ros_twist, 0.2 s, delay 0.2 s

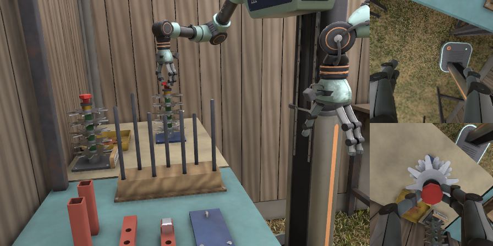R 371 -405 270, 0 0 -100, -39 92 0, 34, tips 0 -26 145, 12 25 146, -12 25 146. L 203 362 188, 0 0 -100, 0 -100 0, 126, tips 0 75 145, 12 -74 147, -12 -74 147. Base. Camera 755 866 422, -33 -91 -25, -93 35 -5

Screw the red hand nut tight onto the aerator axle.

right_twist: {linear: {x: 0.000, y: 0.001, z: -0.001}, angular: {x: -0.03, y: -0.02, z: -1.96}}
right_gripper: {position: 0.020}
right_thumb: {thumb_x: 0.000, thumb_y: 0.000, thumb_z: 0.000}
right_index: {index_x: 0.000, index_y: 0.000, index_z: 0.000}
right_middle: {middle_x: 0.000, middle_y: 0.000, middle_z: 0.000}
left_twist: {linear: {x: 0.000, y: 0.000, z: 0.000}, angular: {x: 0.00, y: 0.00, z: 0.00}}
left_gripper: {position: 0.126}
left_thumb: {thumb_x: 0.000, thumb_y: 0.000, thumb_z: 0.000}
left_index: {index_x: 0.000, index_y: 0.000, index_z: 0.000}
left_middle: {middle_x: 0.000, middle_y: 0.000, middle_z: 0.000}
cmd_vel: {linear: {x: 0.000, y: 0.000}, angular: {z: 0.00}}
